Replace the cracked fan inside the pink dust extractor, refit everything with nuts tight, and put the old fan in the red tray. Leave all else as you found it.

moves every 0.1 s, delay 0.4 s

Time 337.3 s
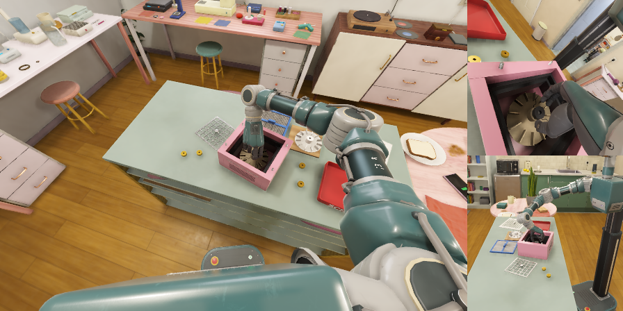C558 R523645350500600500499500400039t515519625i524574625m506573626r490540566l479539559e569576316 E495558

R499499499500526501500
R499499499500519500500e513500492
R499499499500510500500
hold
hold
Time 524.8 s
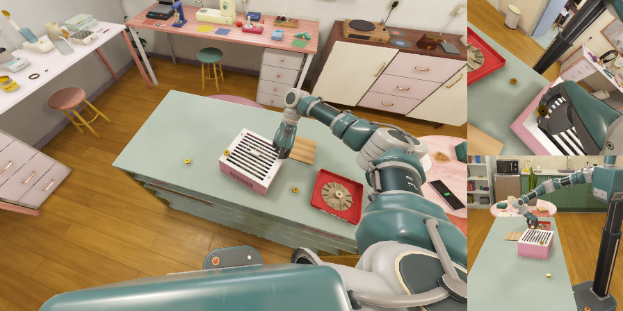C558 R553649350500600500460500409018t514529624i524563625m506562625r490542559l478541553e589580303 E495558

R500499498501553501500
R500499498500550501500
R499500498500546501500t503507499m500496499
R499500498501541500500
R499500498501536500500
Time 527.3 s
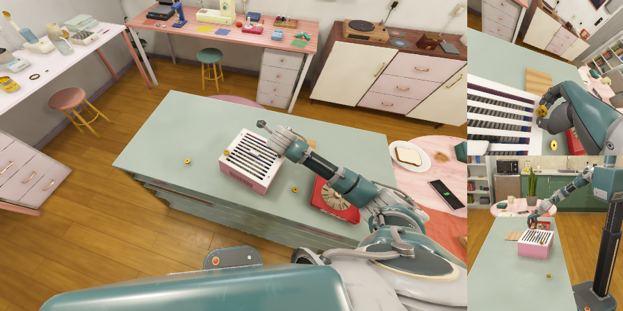C558 R553650350500600501577500563023t514526625i524565625m507563626r490543558l478541552e594604277 E495558

R499499499500480500500r500500502l500500502
R499499500500460499500t500501499m500500499
R499499500500450499500r500500502l501500502
R499499500500447500500r500500502e535459483
R498499500501446500500r500500502l500500502
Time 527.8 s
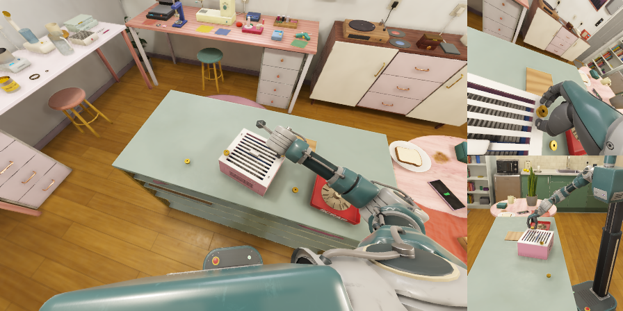C558 R553650350500600500574500567032t515523625i524570625m507570626r490541561l478539555e597602275 E495558

R498499499501447500500r500500502l500500502e524458493
R498499498501454501500
R499498500501462501500r500499501
R499499500501466500500r500499501
R499499500501467500500
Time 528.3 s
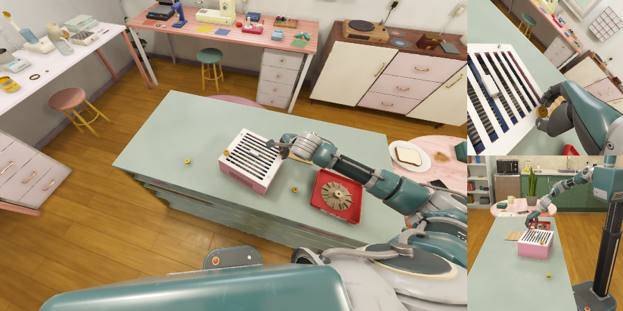C558 R552650351501600499491501600031t515524624i524570625m507570625r490541564l478539558e613583269 E495558

R499499499500467500500
R499499499500467500500
R498499498500464500500
R498499498500459500500
R498498498501454500500
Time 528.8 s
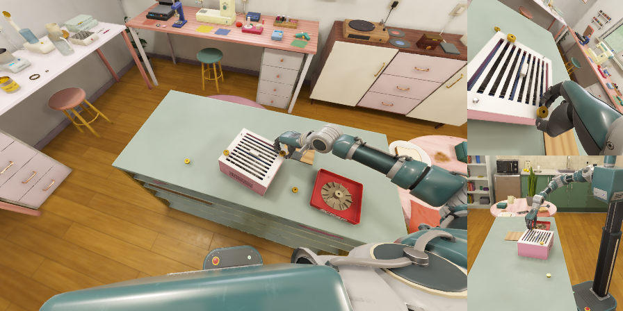C558 R552650351501600500430501572031t515524624i524570625m507570625r490540566l478539559e614576272 E495558

R498499498501451500500
R498499498500448500500
R499499498500447499500
R499499498500447499500e468500539
R499500498500447499500
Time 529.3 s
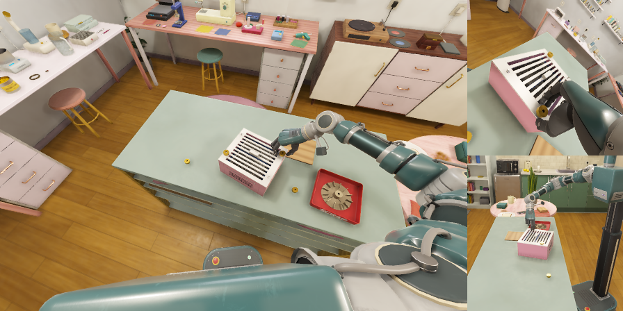C558 R552650350500600500401500515031t515524624i524570625m507570625r490540566l478539559e609580279 E495558

R500499499501446498500t500503500i499496500m500497500e469494533
R500500498501446498500t500504500i499494500m500496500
R501499499500453498500m500496500
R501500499500472499500t500499500i500494500m500496500
R500500498500490499500i500495500m500496500
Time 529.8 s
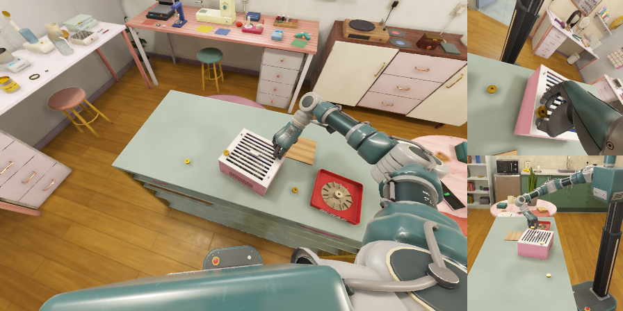C558 R552650350499600500439499421031t515524624i524570625m507570625r490540566l478539559e591583300 E495558

Ri500499499m500496500
R500500499m500496500
Rm500496500
Rt500502500i500499500m499500500
R499499499501506500500t500505499i500497500m500498499r500500499l500500499
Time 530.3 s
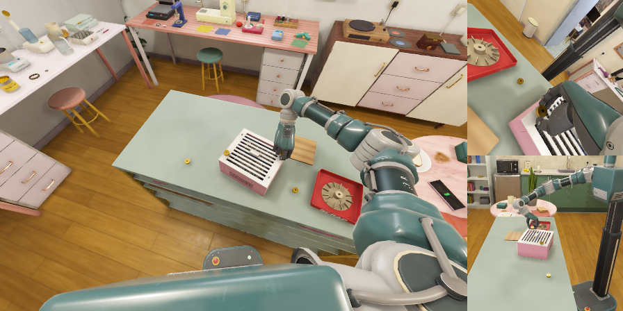C558 R553649349499600500489500401023t515525624i524563626m507564625r490540566l478539559e586582305 E495558

R499500499501526500500m500498499r500500497l501500497
R499500499500544500500t500505499i500497499m500497498e518502485
R499500499499551500500t501506499i499496499m500496498r500500497l501500497
R499499499500553500500t502507499r500500497
R499499499500553501500t503508499i499496499m499495499l500500498
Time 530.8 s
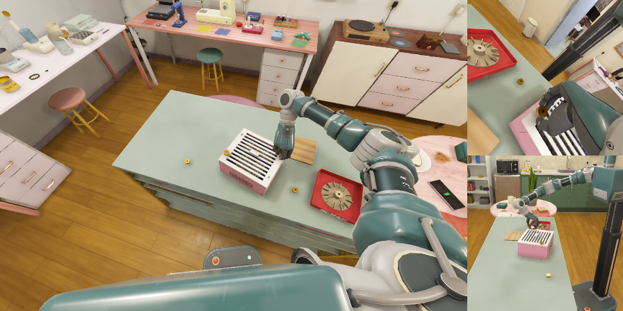C558 R553649350500600500481500402021t515526624i524562625m506562625r490540565l478539559e587582303 E495558

R499500499500553501500t503509498m499495498r500500497l500501498e532496465
R499500500500553501500t503510498i499495499m499494498l500501498
R499500499501552500500r500501497l500501498
R499500499501551500500i499494498m500495498l500501498
R499500499501548501500
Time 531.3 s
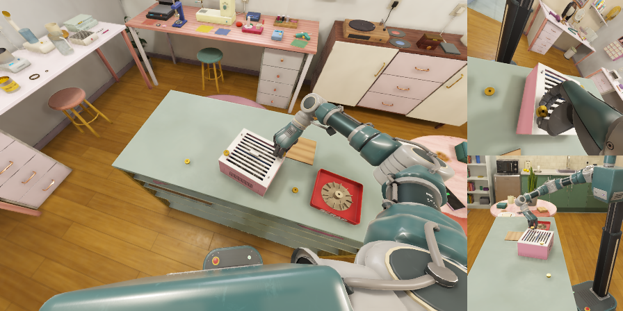C558 R552650350500600499410500457020t514527624i524562625m506561625r490540561l479539555e602582289 E495558

R499500499500542501500r499501499l500501499
R499500499500537501500
R499500498500534501500
R498499498501534501500t501509498i499495499m500496499r500501499e503508485
R498500499500535500500t501508498i499496499e498522484
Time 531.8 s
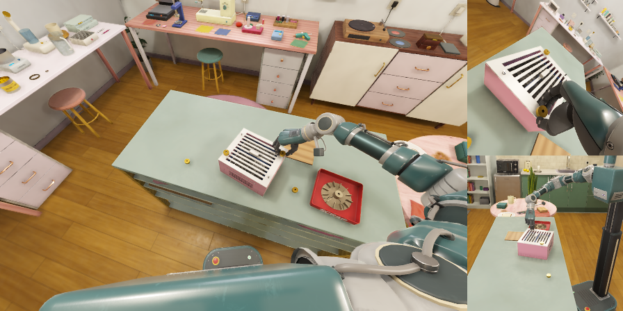C558 R552650351501600499411501546019t515527624i524562625m506561625r490541557l478541552e613576274 E495558

R499500499500536500500t502509498i499495499r500501499e493531485
R499500499500541500500t502510498i499495498m500495498
R500500499500547500500
R500499500500551500500
R500499499500553500500r500501500
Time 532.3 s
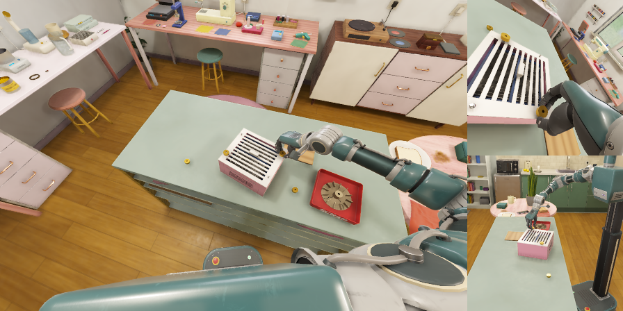C558 R552650351500600499456501590020t514527624i523562625m506561625r490542556l478542551e613583267 E495558

R500499499500554500500
R500500499499553500500t502509498m500496499e458534522
R499499499499537500500t501504499i500498499m500499499
R499499499499516499500t501500500i500501500m500501500r500499500
R499500499499504499500t500499500i500502500m500501500
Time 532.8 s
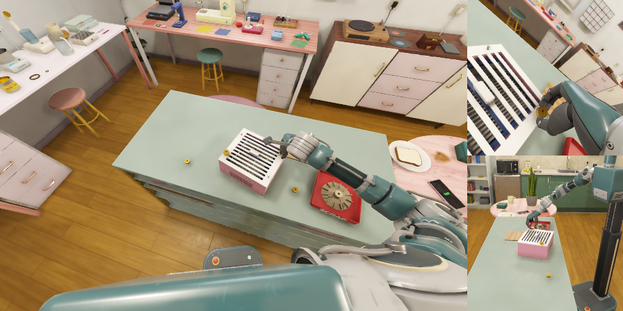C558 R553650351499600500542500591020t514526624i523561625m506561625r490543556l478542551e600603270 E495558

Rt500498500i500503500m500502500
R499499499500484500500t500498500i500503500m500502500
R499499499500462500500t500496500i500505501m500505500
R499500498500450499500t500498500i500505501m500507500r500500503l500500503e543462482
R498500498501447499500i500504500r500499504l500499504
